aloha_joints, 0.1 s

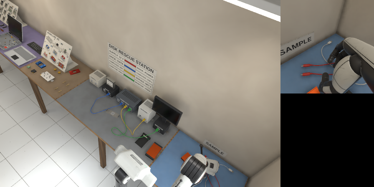R joints -5 31 116 84 -25 -7, 711 -2 78, 34 24 -91, 54 -84 -2, 21, tips 24 37 155, 24 97 157, 9 62 105, -14 57 94, -31 55 84. Torso joints 564. Base. Camera -243 -19 1550, 52 44 -73, 72 -69 11
[-0.079, 0.550, 2.017, 1.458, -0.437, -0.119, 0.15, 0.024, 0.037, 0.155, 0.024, 0.097, 0.157, 0.009, 0.062, 0.105, -0.014, 0.057, 0.094, -0.031, 0.055, 0.084, 0.564, 0.000, 0.000, 0.000]

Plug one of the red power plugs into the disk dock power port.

[-0.075, 0.590, 1.952, 1.448, -0.383, -0.275, 0.16, 0.024, 0.036, 0.155, 0.024, 0.096, 0.157, 0.009, 0.062, 0.106, -0.014, 0.057, 0.093, -0.030, 0.055, 0.084, 0.564, 0.000, 0.000, 0.000]
